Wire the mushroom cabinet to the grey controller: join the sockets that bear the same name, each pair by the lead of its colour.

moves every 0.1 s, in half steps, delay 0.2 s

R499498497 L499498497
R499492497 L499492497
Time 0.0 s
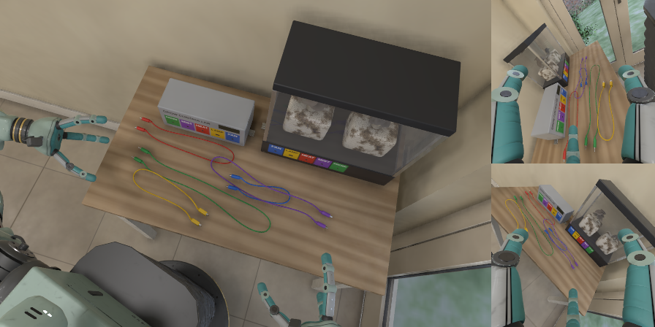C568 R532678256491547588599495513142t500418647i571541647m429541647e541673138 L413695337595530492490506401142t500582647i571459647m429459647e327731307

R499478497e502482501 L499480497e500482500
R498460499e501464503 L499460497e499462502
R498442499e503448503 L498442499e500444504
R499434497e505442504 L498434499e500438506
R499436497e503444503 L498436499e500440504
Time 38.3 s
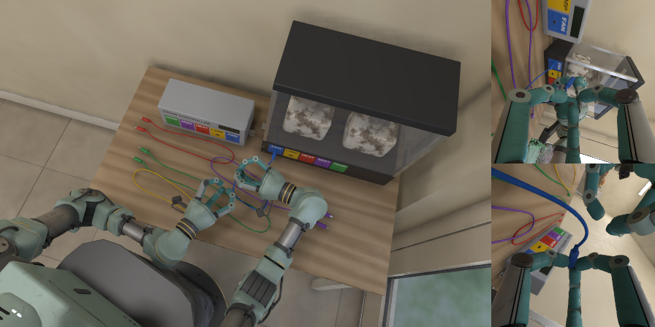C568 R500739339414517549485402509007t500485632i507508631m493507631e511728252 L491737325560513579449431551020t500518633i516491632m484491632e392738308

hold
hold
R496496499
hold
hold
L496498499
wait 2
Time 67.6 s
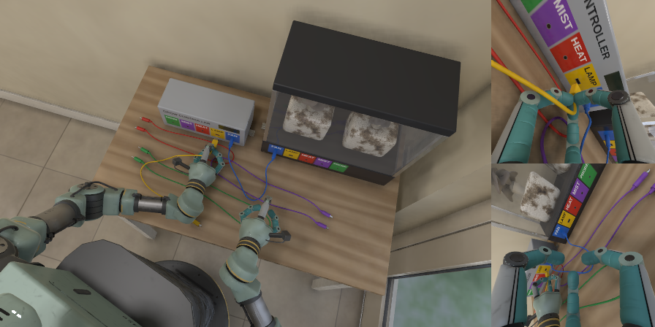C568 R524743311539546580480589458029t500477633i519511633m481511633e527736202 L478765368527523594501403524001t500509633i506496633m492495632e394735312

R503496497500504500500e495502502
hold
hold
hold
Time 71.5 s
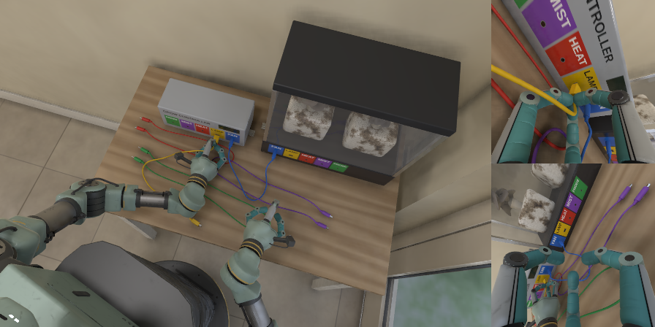C568 R526743310541546579478589459029t500477633i519511633m481511633e525737202 L480765373528523593501403524002t500509631i507495632m492494632e396733314

hold
hold
L498488523503498499500
hold
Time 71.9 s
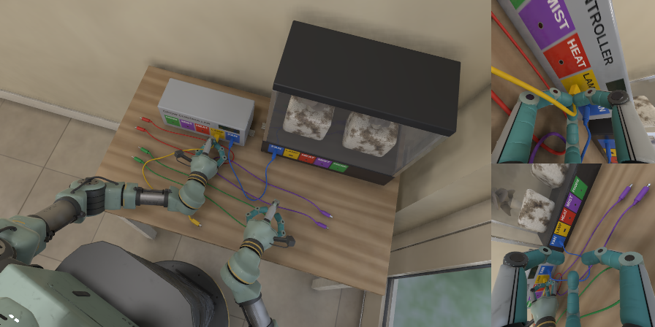C568 R526743310541546578478589459029t500477633i519511633m481511633e525737202 L480765374528524593501403524002t500508631i507494632m492494632e395733315

hold
hold
L497488525
hold
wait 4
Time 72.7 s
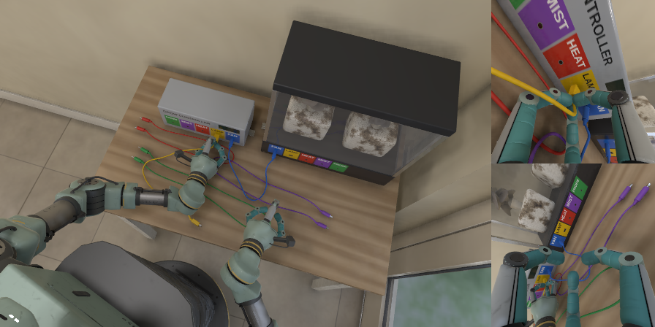C568 R526743310541546578478589459029t500477633i519511633m481511633e525737202 L480764374528524593500403524002t500508631i507494632m492494632e395733315

hold
L496492516
L497496507
L496500500
L496502494
L496504494
L496502494
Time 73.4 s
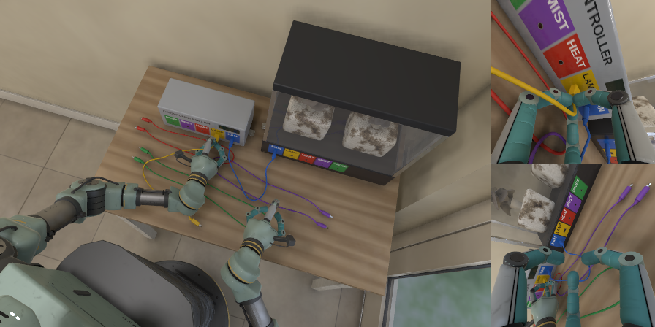C568 R526743311541546578478589459029t500477633i519511633m481511633e525737202 L480765373527523593500403523002t500508632i507495632m492494632e395733314

hold
hold
hold
hold
hold
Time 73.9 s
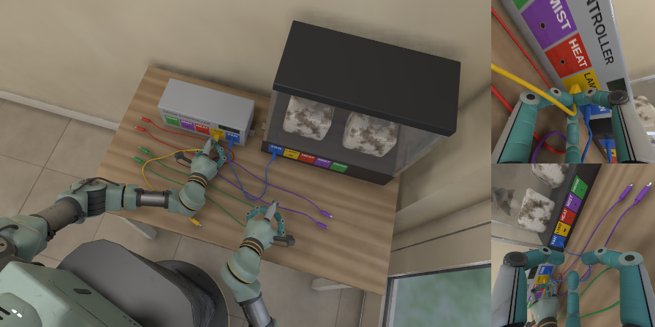C568 R526743311541546578478589459029t500477633i519511633m481511633e525737202 L479765373527522594500403523001t500509632i506495632m492495633e395734314

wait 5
Rt500503500i498499500m502499500 Li482511483
Rt500502499i497498498m503498498 Lt500492493i489507489m512508488
Rt500502500i499499500m502499500 Lt500505498i503499496m499500496
Rt500502499i496498498m504498498 Lt500513502i512494500m489495500
Rt500499501i501500501m499500501 Lt500515502i515492502m487493501
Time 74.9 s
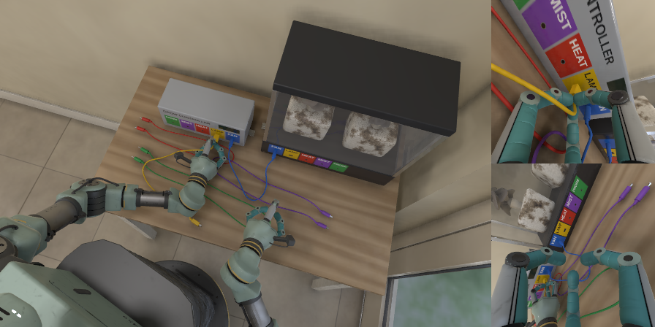C568 R526743311541546578478589459024t500480632i517510632m483510632e525737202 L479765373527523594500403523004t500512632i507496630m492495631e395734314

Rt500500501i501500501m499500501 Lt500510501i512493503
Lt500504499i505497501m495497501
Lt500500499m499499500
hold
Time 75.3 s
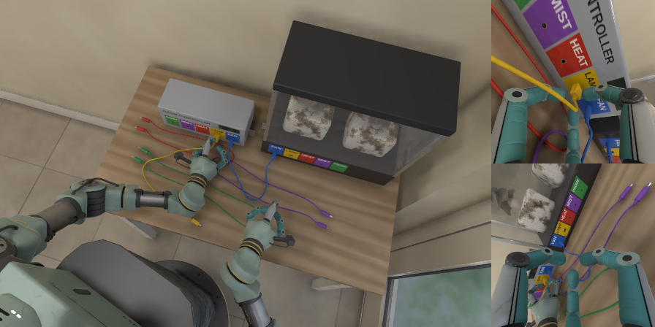C568 R526743311541546578478589459024t500480633i517510633m483510633e525737202 L479765373527523594500403523030t500523632i520488633m480488633e395734313

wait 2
R498496499e529482509
Re552462515
Re573446521
Re574440526
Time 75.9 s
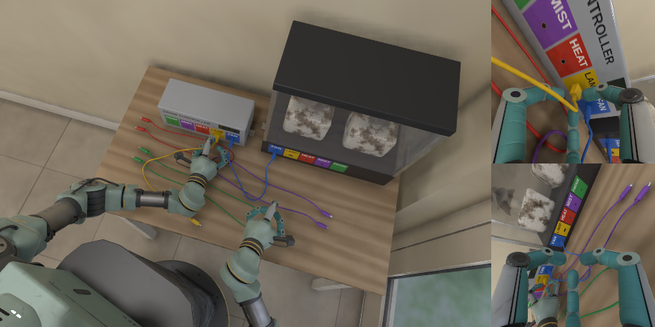C568 R525743311541546578478589459024t500480633i517510633m483510633e528735203 L479765373527523594500403523030t500523632i520488633m480488633e395734314

Re570438529
Re565436531
Re560436533
Re555436536
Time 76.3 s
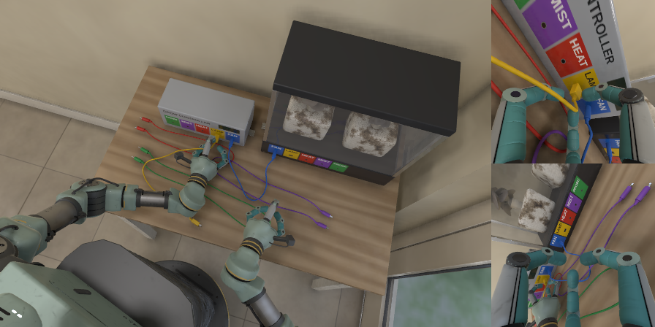C568 R526743311541546578478589459024t500480633i517510633m483510633e540725207 L479765373527523594500403523030t500523632i520488633m480488633e395734314

Re550434538
Re545434540
Re541434543
Re536434546
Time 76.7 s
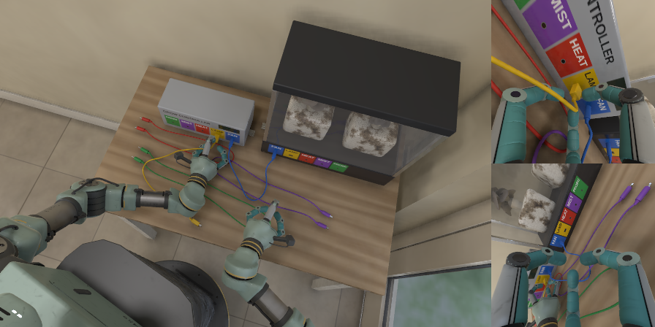C568 R526743311541546579478589459024t500480633i517510633m483510633e548715213 L479765373527523594500403523030t500523632i520488633m480488633e395734314

Re534434547
Re529432549
R496498499e522436549 L497496497
R484502498492502504500e510458548 L493490485
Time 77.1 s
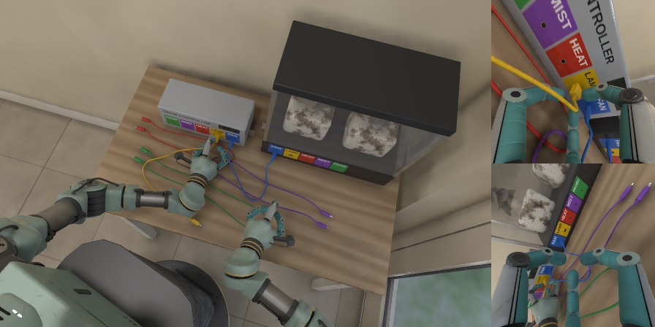C568 R526743311541546579478589459024t500480633i517510633m483510633e554704220 L479765373527523594500403523030t500523632i520488633m480488633e395734314

R465506497482504508500 L489480468
R437514498469508514500 L482464446497500501500e478510492
R413518497458510521500 L478446428493500502500
R390524497448514525500 L472428410488500504500
